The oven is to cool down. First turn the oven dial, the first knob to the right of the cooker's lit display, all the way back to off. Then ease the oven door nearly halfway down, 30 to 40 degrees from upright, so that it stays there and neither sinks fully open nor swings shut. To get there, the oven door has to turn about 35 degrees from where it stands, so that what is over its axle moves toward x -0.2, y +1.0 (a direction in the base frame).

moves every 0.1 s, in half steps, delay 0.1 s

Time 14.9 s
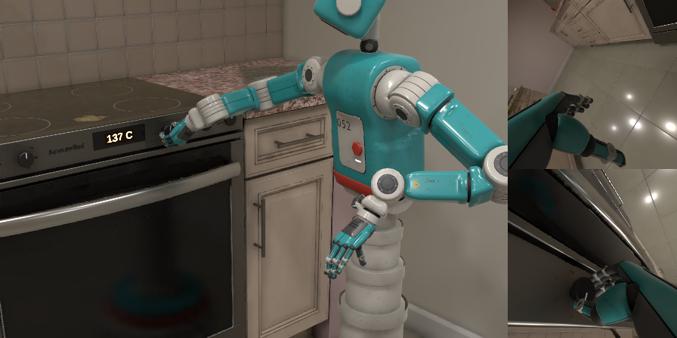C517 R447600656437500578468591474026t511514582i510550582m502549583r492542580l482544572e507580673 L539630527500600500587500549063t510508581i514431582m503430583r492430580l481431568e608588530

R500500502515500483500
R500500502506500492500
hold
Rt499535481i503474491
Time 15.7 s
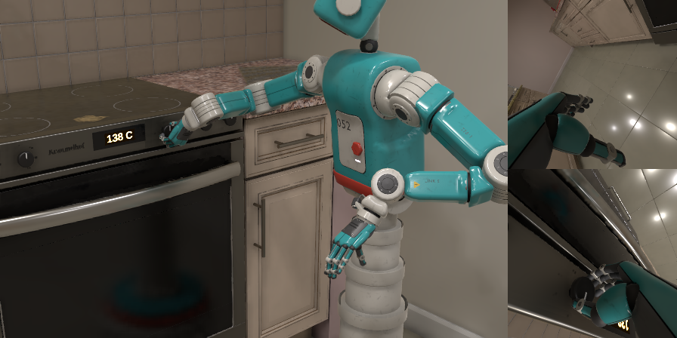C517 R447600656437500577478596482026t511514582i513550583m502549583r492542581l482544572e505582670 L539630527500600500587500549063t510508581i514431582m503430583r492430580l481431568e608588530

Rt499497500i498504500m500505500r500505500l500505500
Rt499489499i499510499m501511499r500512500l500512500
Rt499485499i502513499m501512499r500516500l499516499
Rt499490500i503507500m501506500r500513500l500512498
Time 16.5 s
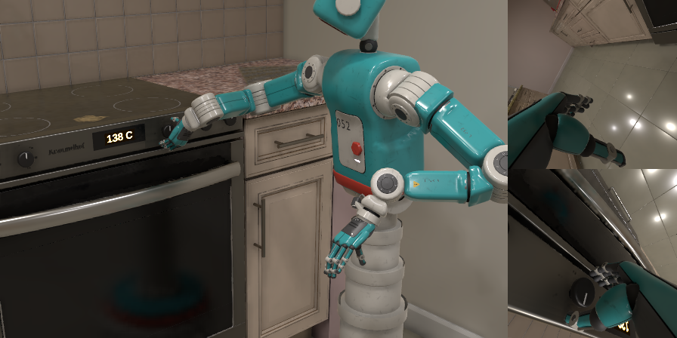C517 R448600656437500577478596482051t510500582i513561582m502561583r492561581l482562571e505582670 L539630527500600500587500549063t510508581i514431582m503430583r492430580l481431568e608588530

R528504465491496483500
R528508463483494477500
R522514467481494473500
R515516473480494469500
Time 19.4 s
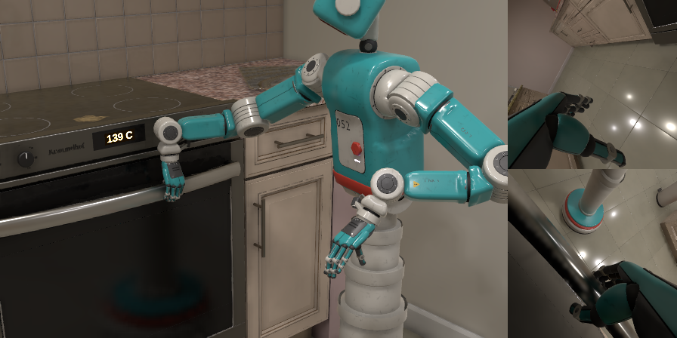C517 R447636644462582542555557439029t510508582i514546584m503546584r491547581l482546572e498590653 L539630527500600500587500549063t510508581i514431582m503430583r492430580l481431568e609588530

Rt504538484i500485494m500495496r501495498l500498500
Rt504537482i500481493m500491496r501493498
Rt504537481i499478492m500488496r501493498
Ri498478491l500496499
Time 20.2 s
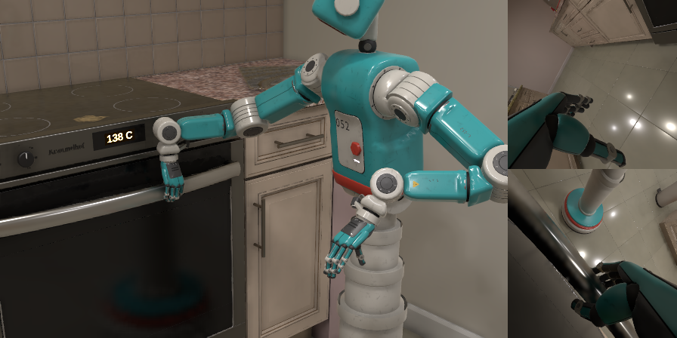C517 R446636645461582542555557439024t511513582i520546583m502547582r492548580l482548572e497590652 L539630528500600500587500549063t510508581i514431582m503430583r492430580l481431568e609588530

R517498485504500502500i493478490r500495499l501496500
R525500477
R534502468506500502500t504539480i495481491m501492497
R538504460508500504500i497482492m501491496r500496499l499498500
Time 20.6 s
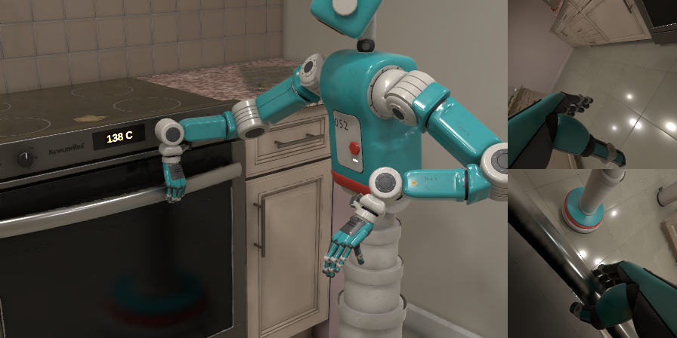C517 R448636643461582543555558439025t510509582i516544582m502545582r492546580l483545572e499591654 L539630528500600500587500549063t510508581i514431582m503430583r492430580l481431568e609587530

R545506448508500506500
R553510439508500506500
R560514433510500509500
R564518429510498509500
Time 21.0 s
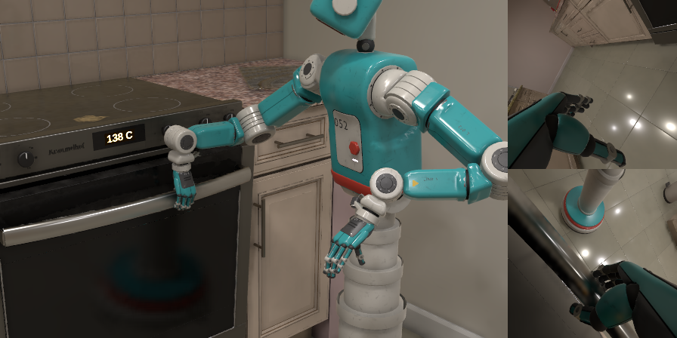C517 R455638634459578547553562442025t510509581i516543582m503544582r492545580l482545572e502595654 L539630528500600500587500549063t510508581i514431582m503430583r492430580l481431568e609587530

R566524425510498509500
R568528422512500509500r500495499l500498500
R568534422512500509500e523540449
R568538422510500509500
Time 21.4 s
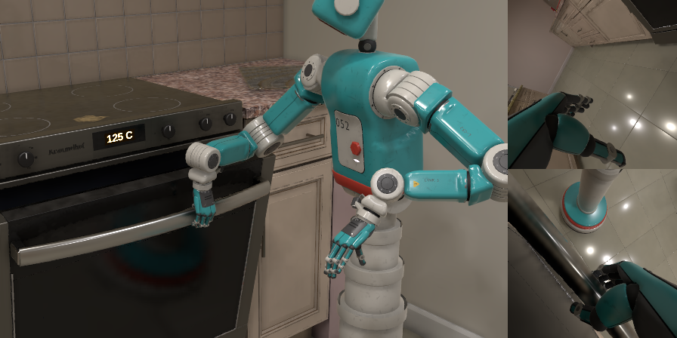C517 R467644619454572552549570448024t511510581i516544582m503544582r492545580l482545572e506601649 L539630528500600500587500549063t510508581i514431582m503430583r492430580l481431568e609587530

R568540422510500509500
R566544423510500509500
R564548427510500509500
R564552427508500506500
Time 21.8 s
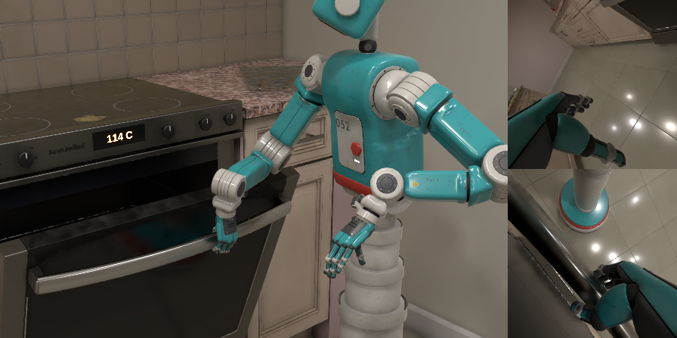C517 R480653604449564558544577454024t511511581i516544582m503544582r492545580l482546572e511608638 L539630528500600500587500549063t510508581i514431582m503430583r492430580l481431568e609588530

R560552431508500506500t504538482i497482492m500491496r500494498l500496499
R553550439508500506500
R545544448506500506500
R538536458504500504500
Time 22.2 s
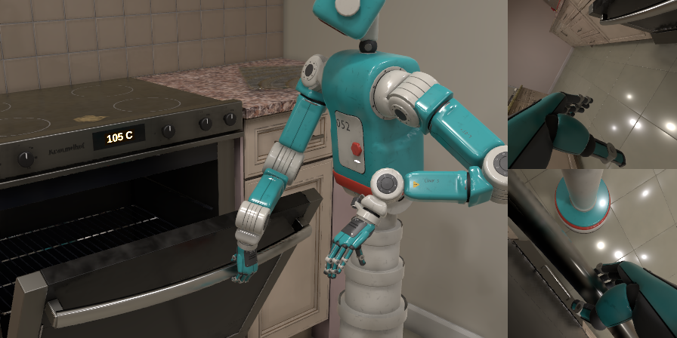C517 R490664592446557562540582459022t511512581i519544582m503545582r492545580l482546572e517611623 L539630527500600500587500549063t510508581i514431582m503430583r492430580l481431568e609588530

R530526470504500504500i494481491m500490496
R523516479
R515508487t503535483i496480490m500490495r501493498l501495500
hold
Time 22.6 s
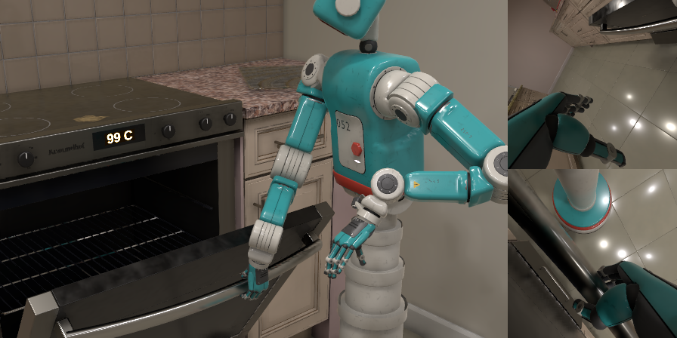C517 R495670586445554564538584462022t510514581i513545582m502545583r491546580l481547572e520609612 L539630527500600500587500549063t510508581i514431582m503430583r492430580l481431568e609588530

hold
R504496496
hold
R506496494t501519495i499489497m501494498r500496499l500498500e492494496
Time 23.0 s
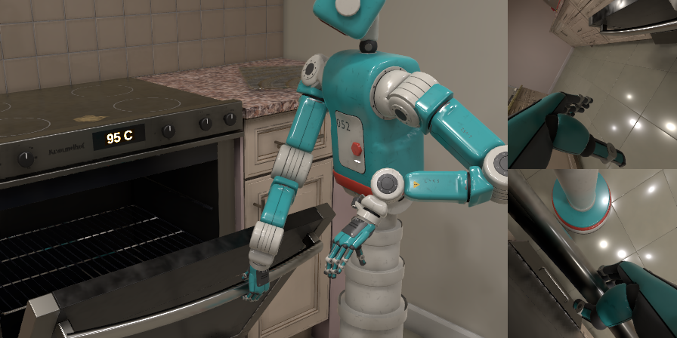C517 R495670586445554564539584462022t510514581i514545583m502545583r492546580l482547572e521609611 L539630527500600500587500549063t510508581i514431582m503430583r492430580l481431568e609588530

R506494492t500501500i499500500m500499500r500500501l500501500e490494493
R506492492t500498500i500502500m500502500r500502500l500502500e494496496
R508490492t500496499i500503499m500503499r500504499l500504500e496496496
R511488491t500491500i500509499m500510499r500510499l499510499e496496494
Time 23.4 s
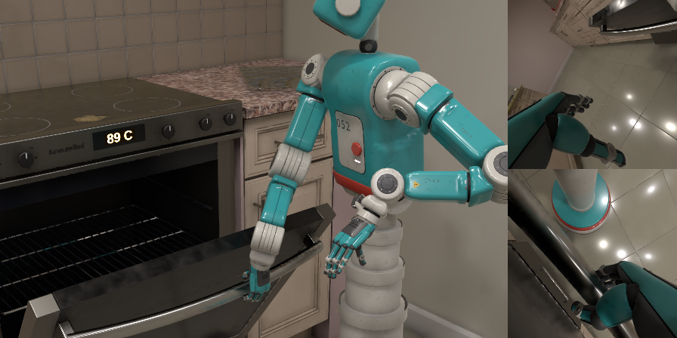C517 R495669585445554564539584462028t510510581i514549583m502548583r492549581l482549573e519608611 L539630527500600500587500549063t510508581i514431582m503430583r492430580l481431568e609588530

R513488489t500481500i500521499m500518499r500521499l499516496e498496492
R515482485t500485500m500518499r500516500l501512497e496496492
R523470477t500493500i500509499m500510499e493492490
R530454472m500503500r500501500e489490487
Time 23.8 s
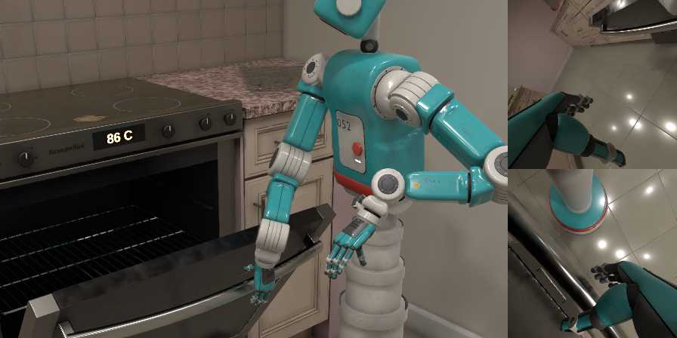C517 R498666582445554563539584461063t510494581i514569582m502567582r492568580l481565569e519607610 L540630527500600500587500549063t510508581i514431582m503430583r492430580l481431568e609588530

R532438468i500498501l500502499e483486487
R528432471e479482487
R521430479t500501500e475478487
R515440487e477478489
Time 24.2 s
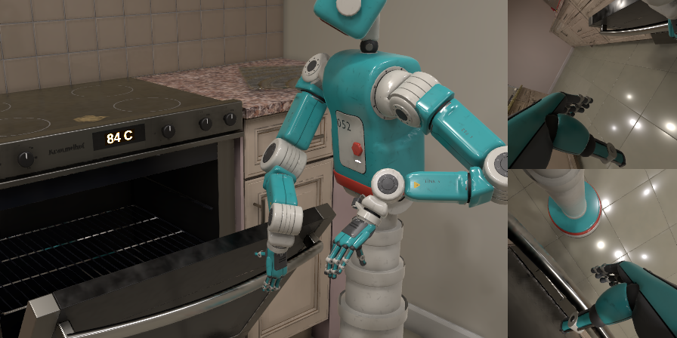C517 R504654575445555563539584461063t510494582i514567583m502568583r492568580l482567568e515605608 L540630527500600500587500549063t510508581i514431582m503430583r492430580l481431568e608588530

R508456494e480484491
R504474498e488490493
hold
hold
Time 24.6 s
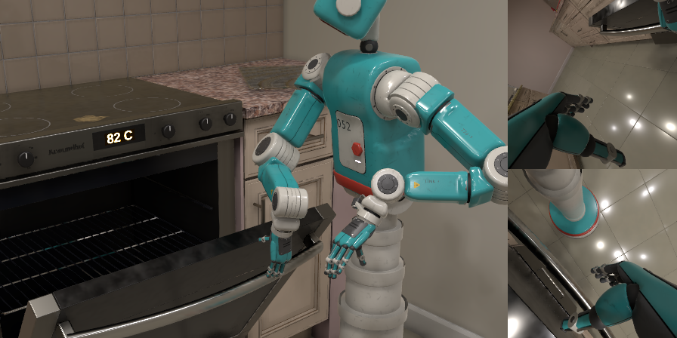C517 R506646573445555563539584461063t510495582i514567583m502568583r492568580l482567568e511601607 L540630527500600500587500549063t510508581i514431582m503430583r492430580l481431568e608588530

hold
hold
hold
R500498504
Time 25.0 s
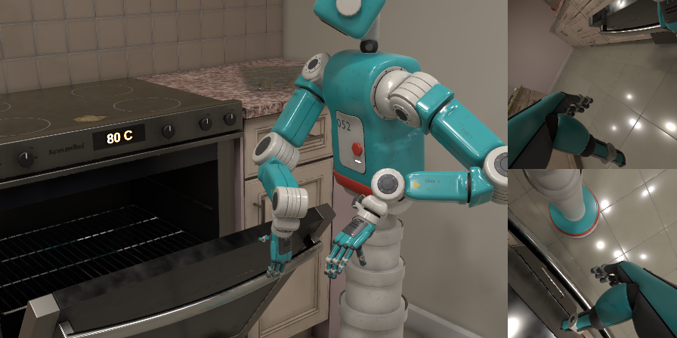C517 R506646573445555563539584461063t510495582i514567583m502568583r492568580l482567568e511601607 L540630527500600500587500549063t510508581i514431582m503430583r492430580l481431568e608588530

hold
hold
hold
hold
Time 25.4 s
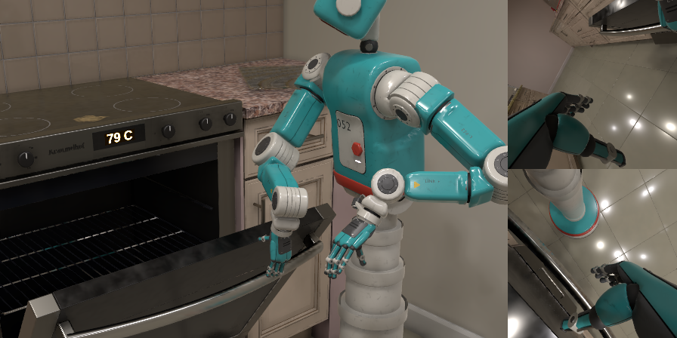C517 R506646573445555563539584461063t510495582i514567583m502568583r492568580l482567568e511601607 L540630527500600500587500549063t510508581i514431582m503430583r492430580l481431568e608588530

hold
hold
hold
hold
hold
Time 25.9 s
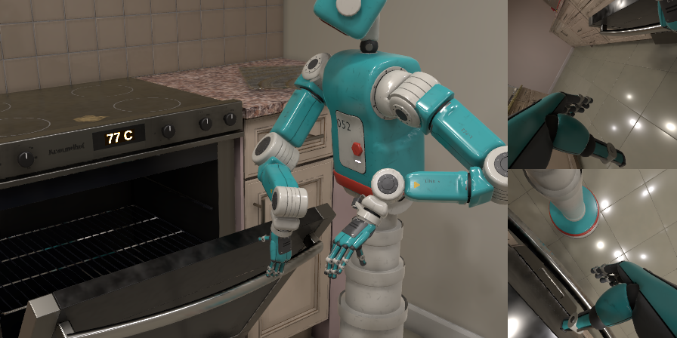C517 R506646573445555563539584461063t510495582i514567583m502568583r492568580l482567568e511601607 L540630527500600500587500549063t510508581i514431582m503430583r492430580l481431568e608588530

hold
hold
hold
hold
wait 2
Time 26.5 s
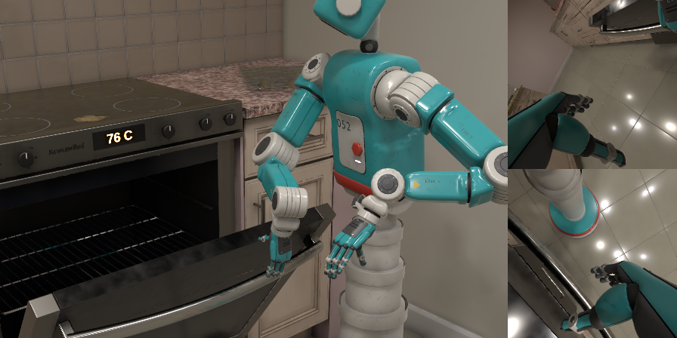C517 R506646573445555563539584461063t510495582i514567583m502568583r492568580l482567568e511601607 L540630527500600500587500549063t510508581i514431582m503430583r492430580l481431568e608588530

done
